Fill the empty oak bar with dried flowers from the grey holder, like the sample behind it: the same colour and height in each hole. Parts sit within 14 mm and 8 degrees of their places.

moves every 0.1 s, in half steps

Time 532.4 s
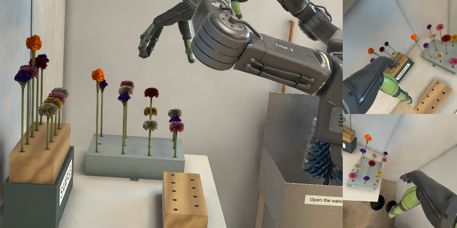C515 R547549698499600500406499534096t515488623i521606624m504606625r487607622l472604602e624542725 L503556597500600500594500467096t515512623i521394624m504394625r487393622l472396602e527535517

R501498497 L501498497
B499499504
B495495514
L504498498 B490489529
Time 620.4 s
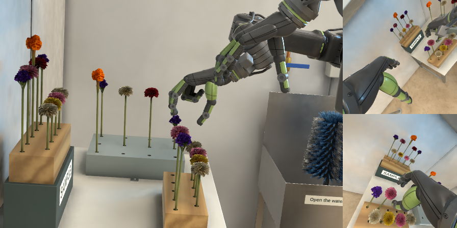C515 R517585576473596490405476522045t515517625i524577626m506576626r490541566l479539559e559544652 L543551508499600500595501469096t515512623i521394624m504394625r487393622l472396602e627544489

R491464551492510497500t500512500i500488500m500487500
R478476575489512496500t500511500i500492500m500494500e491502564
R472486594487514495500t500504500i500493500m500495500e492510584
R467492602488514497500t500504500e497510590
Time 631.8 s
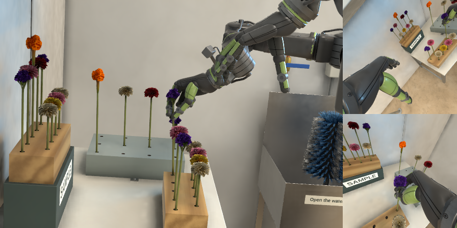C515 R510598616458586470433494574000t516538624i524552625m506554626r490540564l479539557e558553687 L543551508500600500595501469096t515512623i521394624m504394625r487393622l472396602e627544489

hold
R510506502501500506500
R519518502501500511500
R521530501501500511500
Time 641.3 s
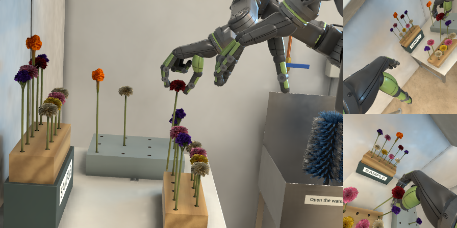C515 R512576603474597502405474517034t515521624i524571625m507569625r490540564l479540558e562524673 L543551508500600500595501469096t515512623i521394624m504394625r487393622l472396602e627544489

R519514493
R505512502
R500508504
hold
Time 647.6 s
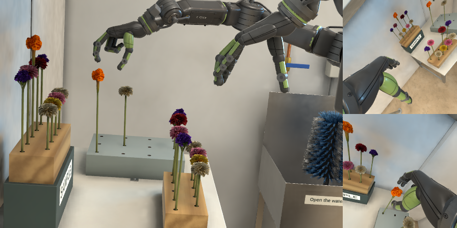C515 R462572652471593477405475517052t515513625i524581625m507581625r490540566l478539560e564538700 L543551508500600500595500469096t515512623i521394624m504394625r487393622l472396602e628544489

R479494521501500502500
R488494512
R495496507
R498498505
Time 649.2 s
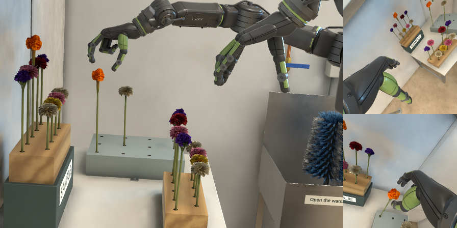C515 R458574654471593477405474517052t515513625i524581625m507581625r490540566l478539560e563540698 L543551508500600500595501469096t515512623i521394624m504394625r487393622l472396602e628544489

R498530496500498500500t500502500i500499501m500499500
R498528496t500501500
R497524495i500499500
R498514496
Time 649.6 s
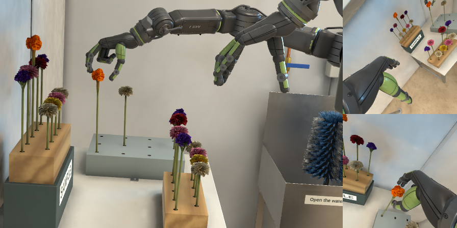C515 R457580653471593477405475516051t515514625i524580626m507580625r490540566l478539560e562543697 L543551508500600500595500469096t515512623i521394624m504394625r487393622l472396602e628544489

R500508500
hold
R503498501
Rt500505500i500495500m500495500
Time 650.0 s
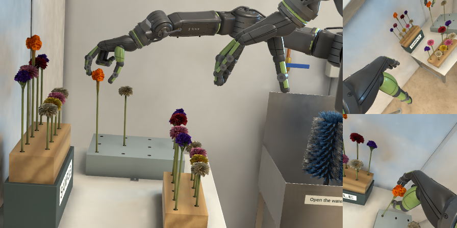C515 R457582652471593477405475516051t515514625i524580625m507580625r490540566l478539560e562544696 L543551508500600500595500469096t515512623i521394624m504394625r487393622l472396602e628544489

hold
Rt500505500i500495500m500495500
Rt500504500i500495500m500495500
Rt500504500i500495500m500495500
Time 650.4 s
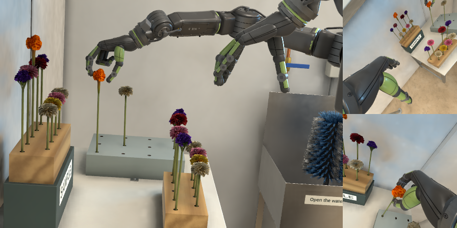C515 R457582652471593477405475516038t515520625i524573625m507573625r490540566l478539560e562543696 L543551508500600500595500469096t515512623i521394624m504394625r487393622l472396602e628544489

Rt500504500i500495500m500495500
Rt500505500i500495500m500495500
Rt500505500i500495500m500495500
Rt500505500i500495500m500494500
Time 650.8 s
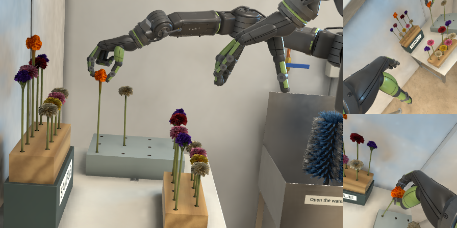C515 R457582652471593477405475516028t515524625i524567626m507567626r490540566l478539560e562543696 L543551508500600500595500469096t515512623i521394624m504394625r487393622l472396602e628544489

Rt500503499i500499499m500499499
Rt500506498i500499499m500499498r500501498l501501498
Rm500499499r500500497
Rt500506499i499497500m500496499r500500497l501500497
Ri499496500r500500497l500500498
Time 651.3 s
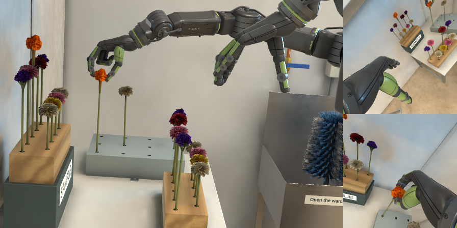C515 R457582652471593477405475516026t515526624i524567625m507567625r490540563l479539557e562543696 L543551508500600500595500469096t515512623i521394624m504394625r487393622l472396602e628544489

hold
R503494501
R503476501t500504500i500498500m500498500r500501499l500501499
R503452501r500501500
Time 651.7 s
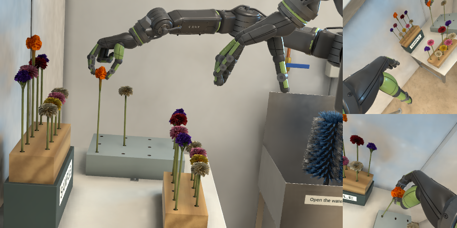C515 R457579652471593477405475517025t515525625i524566626m507565625r490541561l479540556e562543696 L543551508500600500595500469096t515512623i521394624m504394625r487393622l472396602e628544489

R503434501t500503500m500499500r500500501l501500500
R503428501t500503499i500499499l501499501
R507432497r500500501
R513440489r500500501l500500501
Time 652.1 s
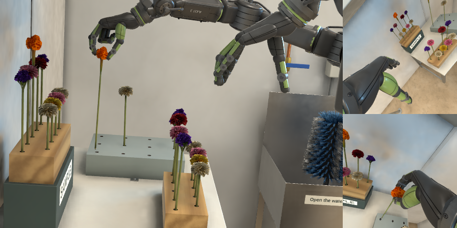C515 R457565651471593477405475516025t515526624i524566625m507566626r490541562l479539556e562537694 L543551508500600500595500469096t515512623i521394624m504394625r487393622l472396602e628544489

R524454475
R537468458t500502500l500500501e506470495
R553480439r500500501
R565486422
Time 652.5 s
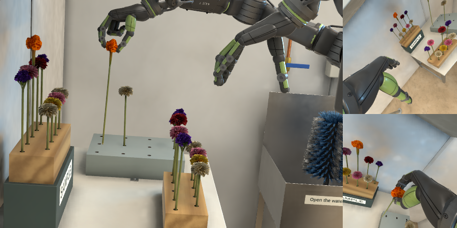C515 R466559640471593477405474516025t515525625i524566625m507565626r490541563l479539557e564531694 L543551508500600500595500469096t515512623i521394624m504394625r487393622l472396602e628544489

R570492415
R570498415
R570502415
R570502415
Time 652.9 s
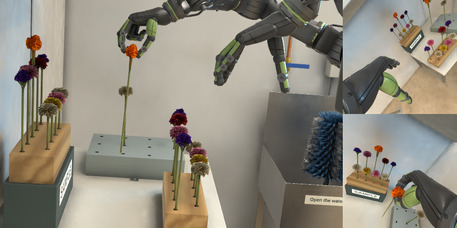C515 R481559621471593477405474517025t515525625i524566625m507565626r490541564l479539557e565526691 L543551508500600500595501469096t515512623i521394624m504394625r487393622l472396602e627544489

R572500414
R573502416
R574502418
R574502422
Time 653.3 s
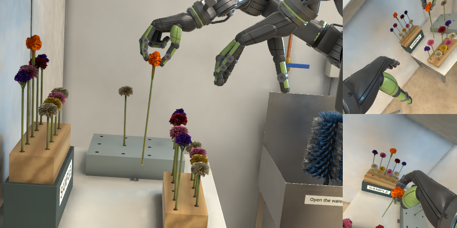C515 R497559602471593477405474517025t515525625i524566625m507565626r490541564l479539557e564522682 L543551508500600500595500469096t515512623i521394624m504394625r487393622l472396602e627544489

R576502428
R574504438
R565506455e506482462
R549508472e504488471
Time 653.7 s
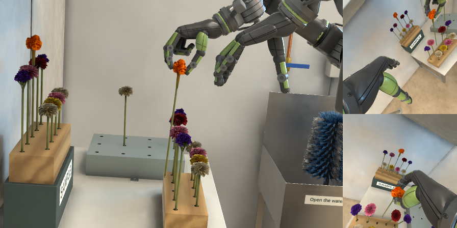C515 R510561590471593477405474517025t515525625i524566625m507565626r490541564l479539557e565518673 L543551508500600500595501469096t515512623i521394624m504394625r487393622l472396602e627544489

R527510487
R512512497499500498500
R504510503
R502506504
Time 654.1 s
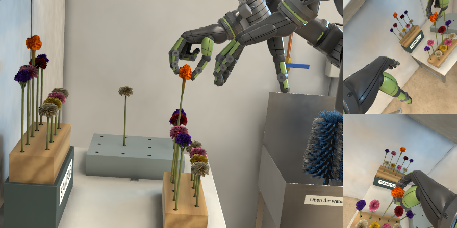C515 R514563588471593477405475517025t515525625i524566625m507565626r490541564l479539557e565519671 L543551508500600500595500469096t515512623i521394624m504394625r487393622l472396602e627544489

R501502502
hold
hold
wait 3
R501498506
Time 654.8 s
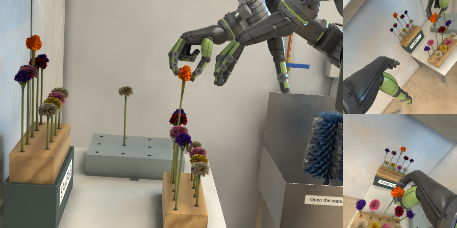C515 R514564588471593477405475517025t515525625i524566625m507565626r490541564l479539557e565519671 L543551508500600500595501469096t515512623i521394624m504394625r487393622l472396602e627544489

hold
hold
hold
R510502497
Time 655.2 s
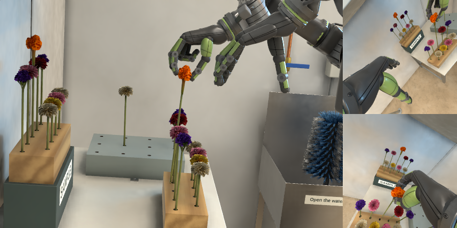C515 R514564588471593477405475517025t515525625i524566625m507565626r490541564l479539557e565519671 L543551508500600500595501469096t515512623i521394624m504394625r487393622l472396602e627544489

R518508491
R518508491
R513506496
R507506501
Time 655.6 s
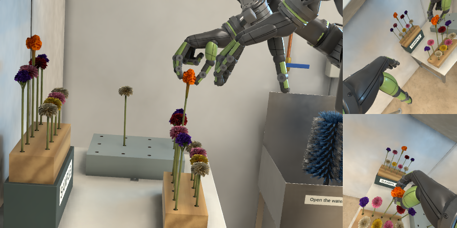C515 R517566586471593477405475517025t515525625i524566625m507565626r490541564l479539557e564519669 L543551508500600500595501469096t515512623i521394624m504394625r487393622l472396602e627544489

R502506504
R498508505
R498510505
R500508504
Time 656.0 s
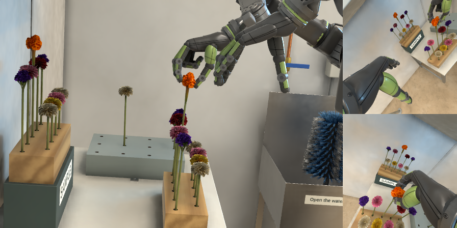C515 R516568587471593477405475517025t515525625i524566625m507565626r490541564l479539557e564520669 L543551508500600500595501469096t515512623i521394624m504394625r487393622l472396602e627544489

R502504504
hold
R501500502
hold
